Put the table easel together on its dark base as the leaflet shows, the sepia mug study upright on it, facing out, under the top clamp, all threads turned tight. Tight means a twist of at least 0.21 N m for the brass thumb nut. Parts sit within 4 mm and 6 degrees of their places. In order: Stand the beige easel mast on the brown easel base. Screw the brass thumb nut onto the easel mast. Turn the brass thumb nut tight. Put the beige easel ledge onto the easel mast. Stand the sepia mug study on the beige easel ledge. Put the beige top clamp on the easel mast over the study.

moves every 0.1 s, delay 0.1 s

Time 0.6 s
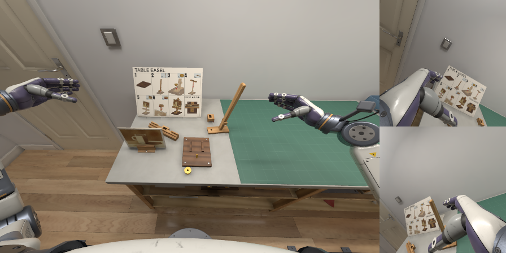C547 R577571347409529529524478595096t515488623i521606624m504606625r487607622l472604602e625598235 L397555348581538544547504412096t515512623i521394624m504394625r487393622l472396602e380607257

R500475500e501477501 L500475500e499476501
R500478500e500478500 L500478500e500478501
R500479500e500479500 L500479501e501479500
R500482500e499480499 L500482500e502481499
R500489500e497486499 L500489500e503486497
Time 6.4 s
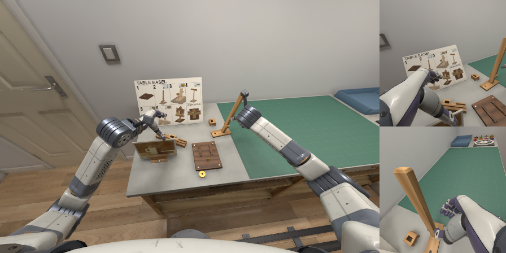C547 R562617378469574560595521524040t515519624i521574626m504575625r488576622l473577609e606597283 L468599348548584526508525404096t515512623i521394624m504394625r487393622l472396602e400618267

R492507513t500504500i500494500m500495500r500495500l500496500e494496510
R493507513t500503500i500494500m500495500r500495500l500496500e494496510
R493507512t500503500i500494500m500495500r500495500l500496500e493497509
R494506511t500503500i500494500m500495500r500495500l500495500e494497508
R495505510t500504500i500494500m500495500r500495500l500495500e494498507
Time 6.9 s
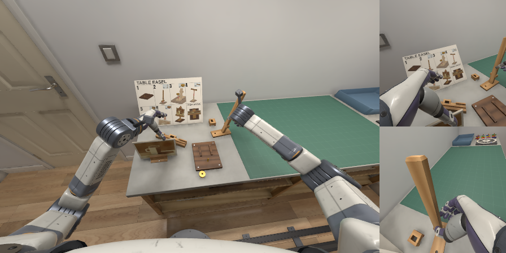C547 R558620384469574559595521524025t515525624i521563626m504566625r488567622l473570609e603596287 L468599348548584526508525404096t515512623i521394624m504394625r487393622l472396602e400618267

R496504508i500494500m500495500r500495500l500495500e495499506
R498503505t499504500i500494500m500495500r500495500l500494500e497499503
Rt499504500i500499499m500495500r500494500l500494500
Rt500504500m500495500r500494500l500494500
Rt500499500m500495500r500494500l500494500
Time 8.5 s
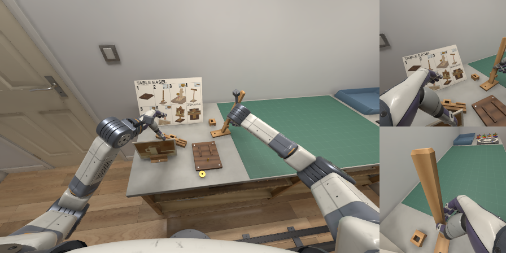C547 R557622387469574559595521525009t515533624i521557625m504557625r488551622l472554610e601595290 L468599348548584526508525404096t515512623i521394624m504394625r487393622l472396602e400618267

R498478498500492500500e516479502
R496474496500486500500
R493474492500482500500
R489475489500480500500
R486479487500480501500
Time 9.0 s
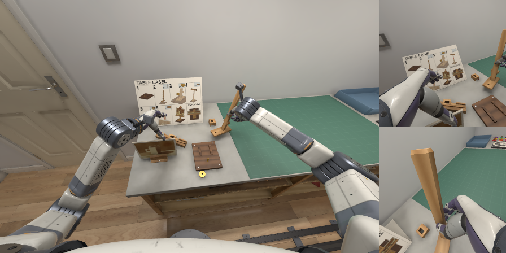C547 R554611384458574552588520543009t515533624i521557625m504557625r488551622l472554610e607587289 L468599348548584526508525404096t515512623i521394624m504394625r487393622l472396602e400618267

R483481485500480501500
R482483484500480500500
R482485483500480500500
R481487483500480500500
R480489483500481500500
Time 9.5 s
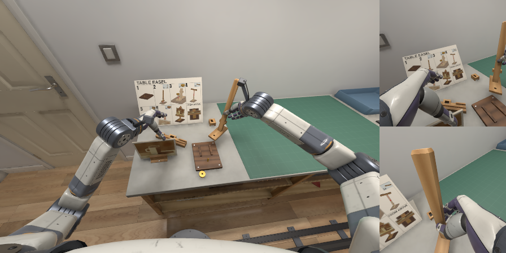C547 R545602376442574534568520571009t515533624i521557625m504557625r488551622l472554610e614582286 L468599348548584526508525404096t515512623i521394624m504394625r487393622l472396602e400618267

R479490482500480500500
R479492482500480501500
R478494481500480501500
R478495481500480500500
R478497482500480500500
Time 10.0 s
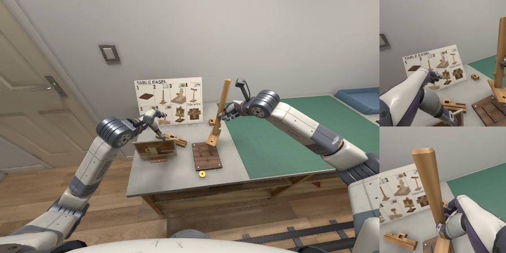C547 R533598366434574513540520589009t515533624i521557625m504557625r488551622l472554610e616579284 L468599348548584526508525404096t515512623i521394624m504394625r487393622l472396602e400618267

R478500482500480500500
R478504482499480500500
R479508482500481500500
R482513485500481501500
R486519490500482501500
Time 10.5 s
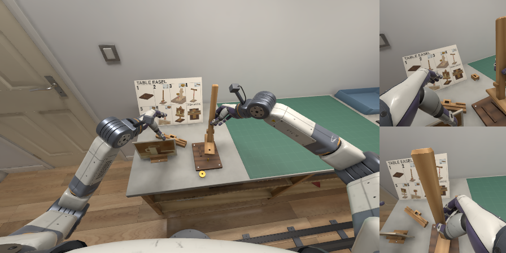C547 R523600356434574489507520598009t515533624i521557625m504557625r488551622l472554610e616579285 L468599348548584526508525404096t515512623i521394624m504394625r487393622l472396602e400618267

R492521495500485500500
R496519498500490500500i500490496
R499514499500495500500
hold
hold
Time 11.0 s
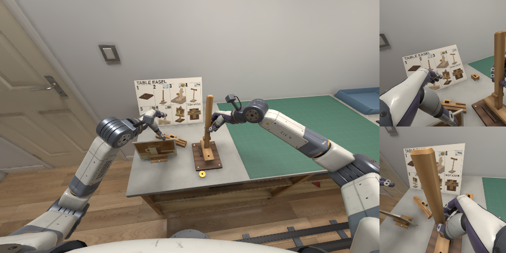C547 R520609353437574477488520597009t515533624i522556625m504557625r488551622l472554610e614583285 L468599348548584526508525404096t515512623i521394624m504394625r487393622l472396602e400618267

hold
R500503501499502499500
R500506501498503499500
R500507500498502499500
R500507500498501500500
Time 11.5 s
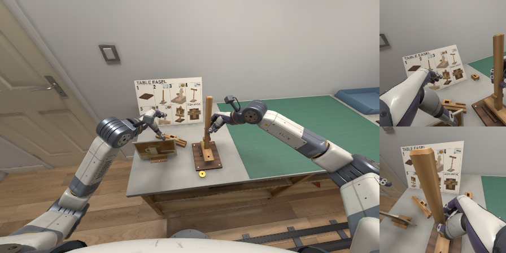C547 R520611353437574477491522597009t515533624i522556625m505557625r488551622l472554610e614583285 L468599348548584526508525404096t515512623i521394624m504394625r487393622l472396602e400618267

R500507500
R500508500
R500510500
R500511500t503515495
R500512500
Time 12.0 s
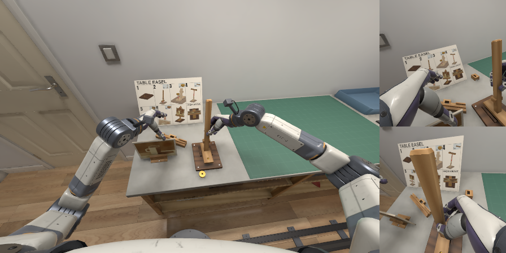C547 R519615353437574477491523597009t515533624i522556625m505557625r488551622l472554610e613585284 L468599348548584526508525404096t515512623i521394624m504394625r487393622l472396602e400618267

R501510500
R501506500
R500502499
hold
hold
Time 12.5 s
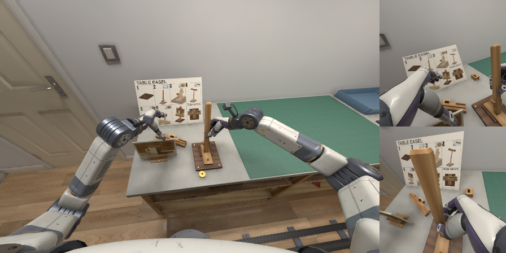C547 R520618353437574477491523597009t515532624i522556625m505557625r488551622l472554610e613586284 L468599348548584526508525404096t515512623i521394624m504394625r487393622l472396602e400618267

hold
Rt501508498i499495498m500497499
Rt500501500i500500501m500499500
Rt500498500i500502500m500502500r500502500l500502500
Rt500496500i500504500m500504500r500505500l500505500
Rt500490500i500513500m500509500r500518501l499514500
R500500501i500512500m500511500r500515500l500516500
Rt500496500i500507500r500508499
Rt500501500r500505499
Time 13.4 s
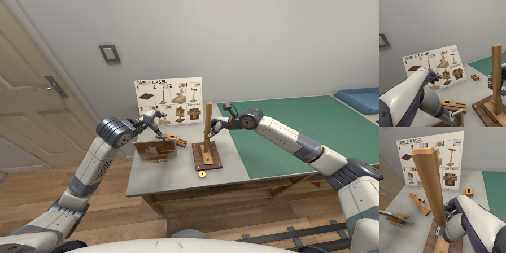C547 R520618353437574477491523597029t515523624i522568626m504566626r487566622l472567610e613586284 L468599348548584526508525404096t515512623i521394624m504394625r487393622l472396602e400618267

Ri499500500r500503500
hold
hold
hold
R505497501
R514493504
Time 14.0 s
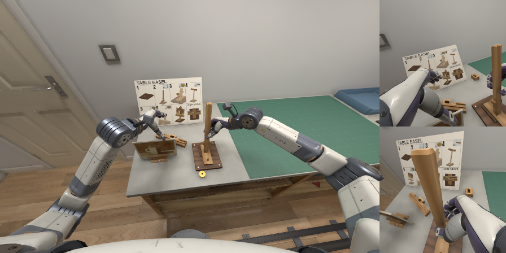C547 R520618353437574476491523597031t515524624i521570625m504570626r487570622l473572609e613586284 L468599348548584526508525404096t515512623i521394624m504394625r487393622l472396602e400618267

R523489508
R527486509
R525487509
R517490506
R510495504
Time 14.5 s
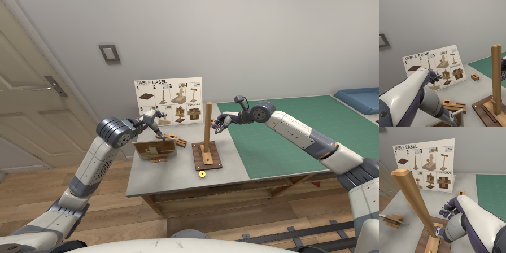C547 R530612357437574477491523597031t515524624i521570625m504570626r487570622l473572609e617582281 L468599348548584526508525404096t515512623i521394624m504394625r487393622l472396602e400618267

hold
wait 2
Rt500499500i500502500m500499499
Rt500491502i499511502m500491494r500495498l500499499
Rt500479502i497522502m500478478r501479485l503486495
Rt500470499i495530498m501478464r502472467l506471481
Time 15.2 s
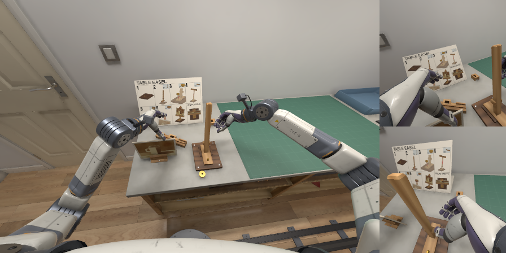C547 R532612358437574477491523597034t515521625i521574626m504567623r488569621l473572609e618581281 L468599348548584526508525404096t515512623i521394624m504394625r487393622l472396602e400618267

Rt500474497i496524496m504485460r502478454l506471463
Rm502495476r501492463l503484459
Rm500498491l501496475
Rm500500495r500501494
Rr500500498l501500498
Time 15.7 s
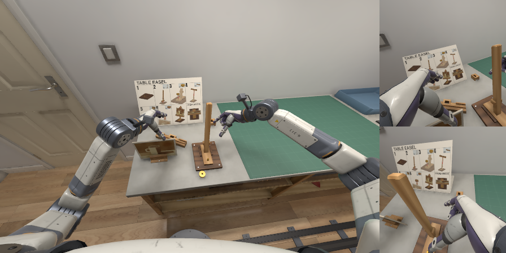C547 R532612358437574477491523597071t515489623i516606624m507543578r490540568l479538564e618581281 L468599348548584526508525404096t515512623i521394624m504394625r487393622l472396602e400618267

R501502496501498499500t500516501i499488502l500501497
R502504489504495499500
R504507481507491498500t500513501i500487501
R506509475509488497500t500509500i500489500
R504509472510486496500t500506500i500490500
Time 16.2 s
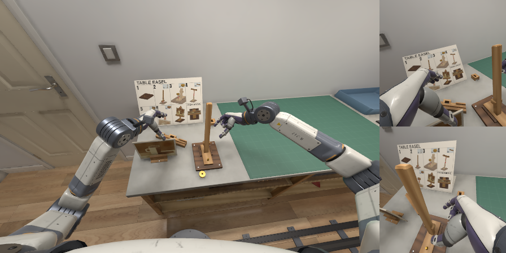C547 R533613354440576476485519597049t515504625i515593626m507543574r490540566l479539560e620581278 L468599348548584526508525404096t515512623i521394624m504394625r487393622l472396602e400618267

R502510471510485495500t500505500i500497500
R499510471510485495500t500501500
R496509472509485495500t500505500i500495500m500500499r500501499l500500499
R494509473509485495500t500501500i500498500m499500500
R492509475509484495500t500505500i500495500m500500499r500500499
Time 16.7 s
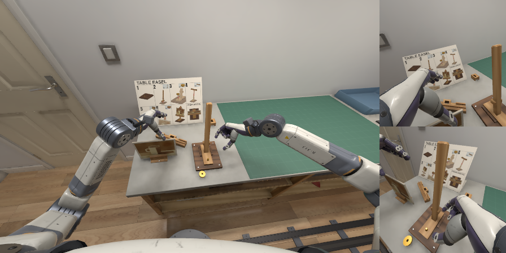C547 R534618339452585477462504592038t515511625i515584626m507544574r490540566l478539560e625580269 L468599348548584526508525404096t515512623i521394624m504394625r487393622l472396602e400618267

R489510477509484494500t500498500i500501500m500500501r500500501
R487509478509484494500r500500501
R485509480508484494500
R484510481508484494500
R483510483508485494500
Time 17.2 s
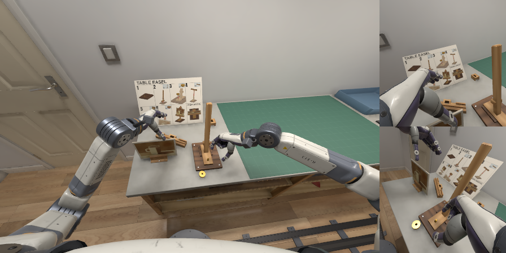C547 R528624327469593480435495576037t515511625i515583626m506543575r490540566l478539559e625582269 L468599348548584526508525404096t515512623i521394624m504394625r487393622l472396602e400618267

R483510484508484494500
R482510486508484494500
R481510488507484494500e492493520
R481512489507484494500e495470531
R483513491507484494500e494455538
